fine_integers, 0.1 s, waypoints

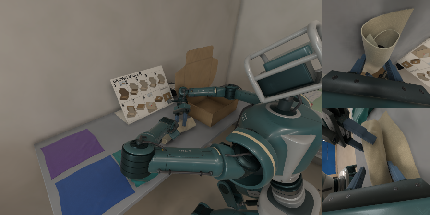R 456 43 38, -48 58 -66, 81 -1 -59, 63. L 445 115 41, 38 -59 -71, 88 0 48, 54. Base. Camera -53 629 624, 65 -56 -52, -66 -75 -2
45575,4267,3802,-17822,-14339,64,6289,44550,11522,4058,18082,15247,-1196,5440,0,0,0

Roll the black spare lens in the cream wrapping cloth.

45587,4269,3745,-17845,-14356,7,7220,44661,11527,4110,18092,15288,-1296,5083,-52,1,0
